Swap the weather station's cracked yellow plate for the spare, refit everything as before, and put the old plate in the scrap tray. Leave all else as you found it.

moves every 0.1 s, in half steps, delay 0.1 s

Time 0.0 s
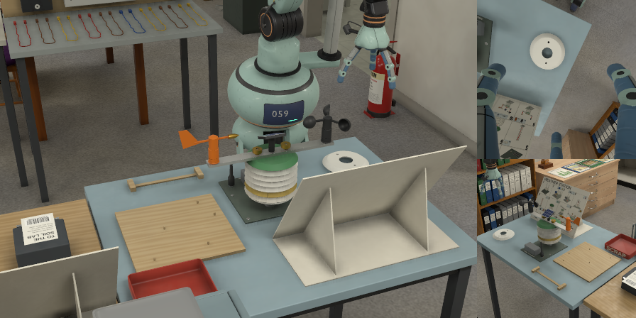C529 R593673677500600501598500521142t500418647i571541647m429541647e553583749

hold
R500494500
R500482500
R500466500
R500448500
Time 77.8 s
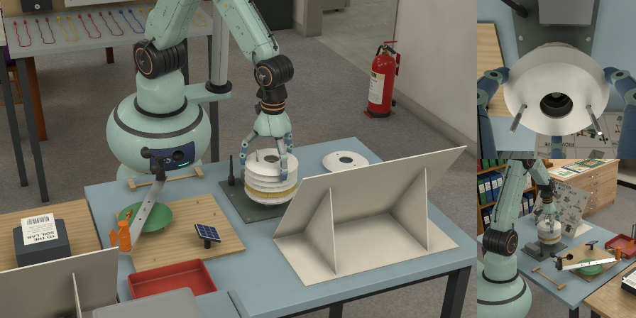C529 R523710619499600500599501485131t500426646i564537646m436537646e476589665

R500482500i494497502m506497502
R500464500t500504501i495497501m505498501
R500436500
R505416503
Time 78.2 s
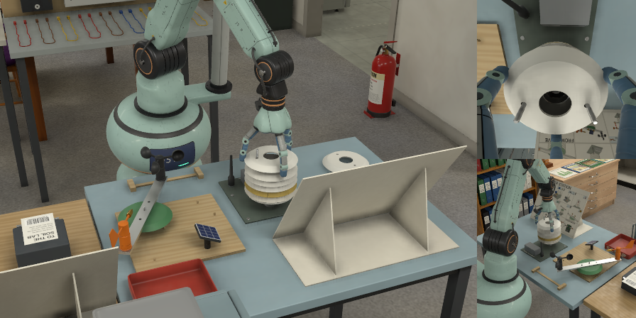C529 R523706619499600499599500485131t500424647i563536647m437536647e474588666

R527426515m505497501
R556450528
R585482536502500499500
R603508541
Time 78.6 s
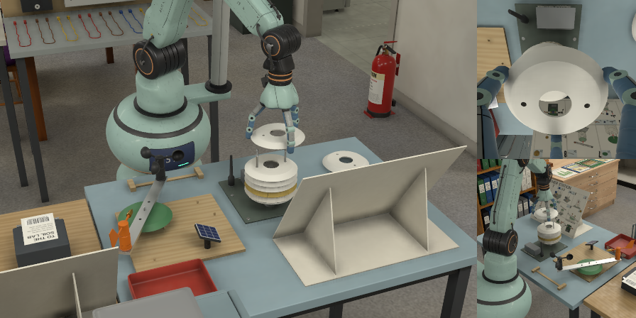C529 R529690623499600499599500485131t500424647i563536647m437536647e472585672

R608532538
R603550533
R594570523
R583584516
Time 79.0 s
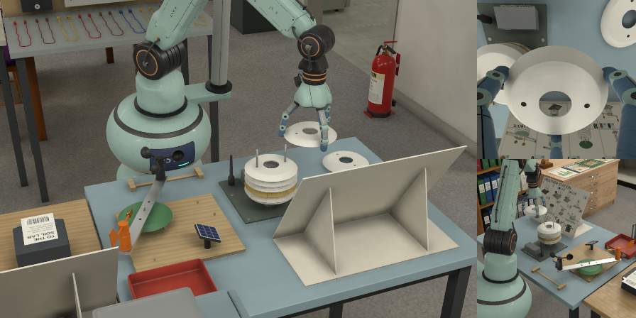C529 R551696631499600500599501485131t500424647i563536647m437536647e486592670

R571600507
R554608499
R536614496
R521608494i495496502
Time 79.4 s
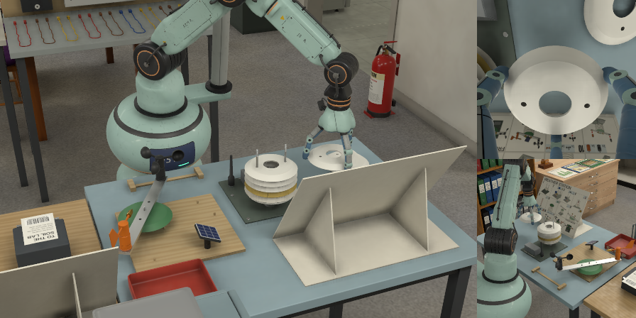C529 R567717633499600500599501485131t500424647i563536647m437536647e502606665

R509590495
R503566495
R499544498
R498526499
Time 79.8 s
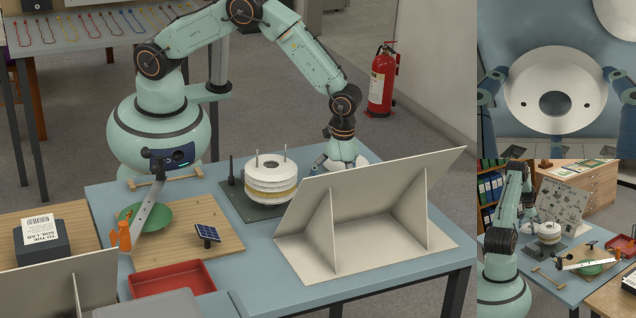C529 R570736633499600500599501485131t500424647i563535647m437536647e510618661

R498514499
Rt500503501m504496502
R500500500
hold
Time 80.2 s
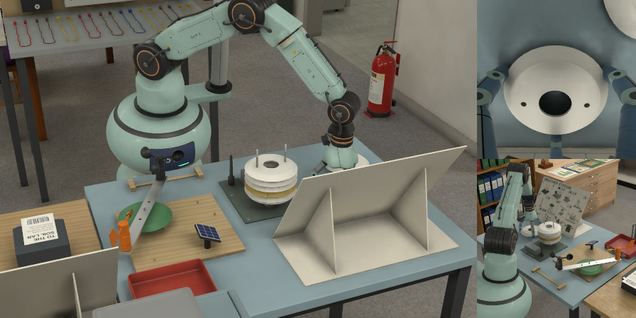C529 R570740632500600500599500485131t500424647i563535647m437535647e511620661

Rt500503501i497498501m504498501
Rt500501500i499499500m501500500
Rt500499500i501501500m499501500
Rt500497500i503502500m497502500
Rt500495500i505503500m496503500
Rt500495500i506504500m494504500
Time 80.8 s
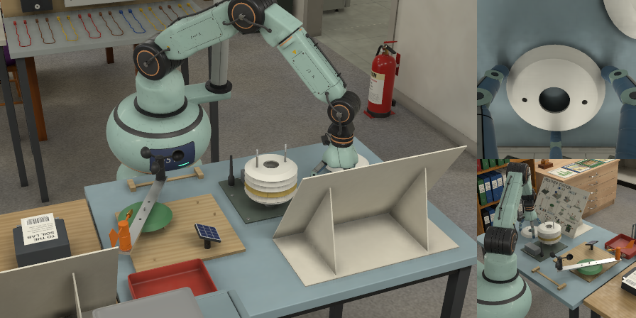C529 R570740632500600500599500485137t500421647i565537647m434537647e511620661

Rt500497500
Ri502502500
R500498500t500501500m500501500
R500484500i500501500
R498466501
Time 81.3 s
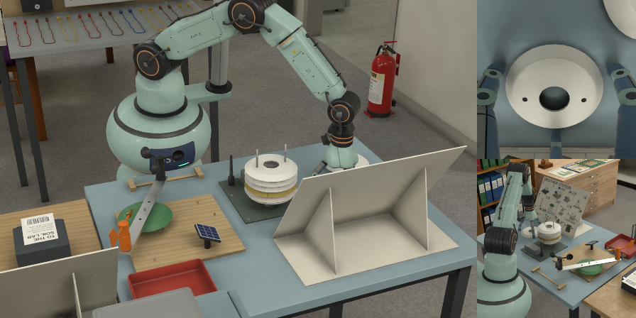C529 R570740632500600500599500485142t500417647i571540647m429540647e511620661

R492434502
R484408502
R464390504
R442386502
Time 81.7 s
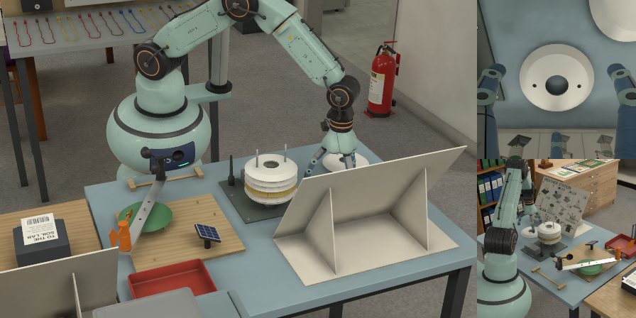C529 R568726633500600500599500485142t500418647i571541647m429541647e505611663

R421394493
R408406482
R394420472
R387440461
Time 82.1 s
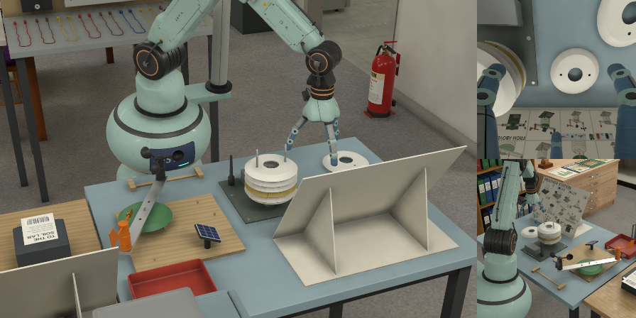C529 R552703631501600499599499485142t500418647i571541647m429541647e488594668

R383466454
R389492454
R424530467
R462562482
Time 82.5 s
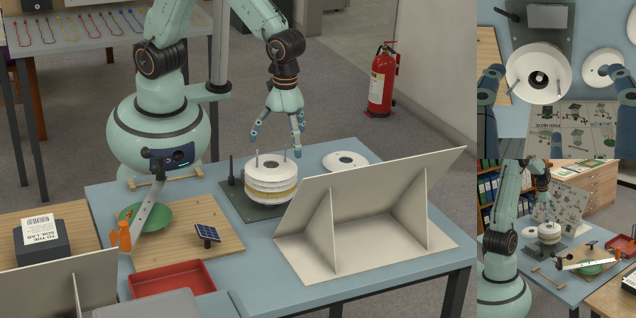C529 R528694622501600500599499485142t500418647i571541647m429541647e472585670

R485574492
R497568497
R498554501
R500536500
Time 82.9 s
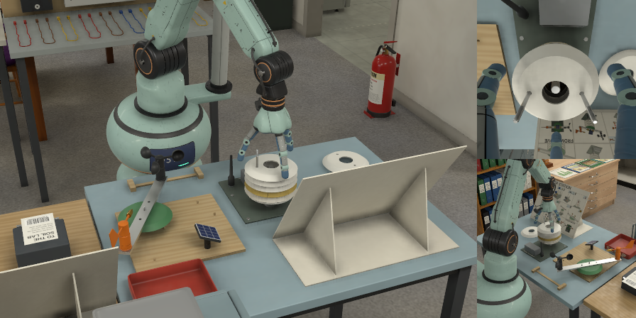C529 R523709619500600500599500485142t500418647i571541647m429541647e475589665

R500518500
hold
hold
hold
